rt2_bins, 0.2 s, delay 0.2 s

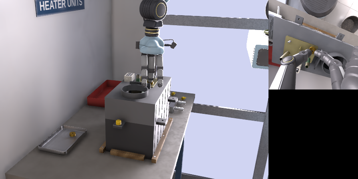R 552 115 282, 1 0 -100, -31 95 -1, 6, tips 0 -17 176, 30 125 157, 0 13 176, -30 123 158. Base. Camera 277 1221 651, 28 -89 -35, -95 -30 2

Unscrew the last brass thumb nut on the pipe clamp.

0 128 128 131 127 129 182 235 128 128 128 128 128 128 128 129 128 128 128 128 128 128 128
